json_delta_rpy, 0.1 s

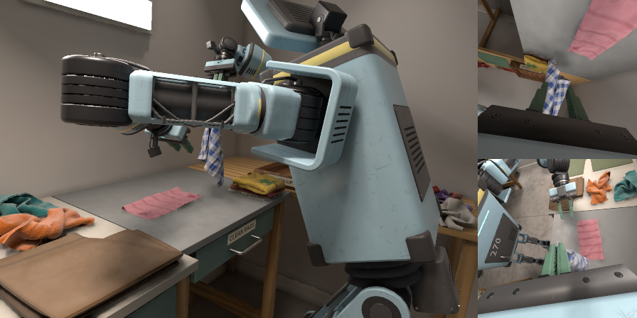R 497 -59 1223, -32 61 -72, 94 32 -14, 3. L 456 133 1035, 15 -80 -58, 98 18 0, 35. Base. Camera -200 792 1192, 55 -81 -19, -82 -57 7

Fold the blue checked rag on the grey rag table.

{"right": {"position": {"x": -3.0, "y": 0.1, "z": 0.3}, "rotation": {"roll": 2.1, "pitch": -0.2, "yaw": 2.0}, "grip": 0.03}, "left": {"rotation": {"roll": -0.1, "pitch": 0.0, "yaw": 0.1}}}
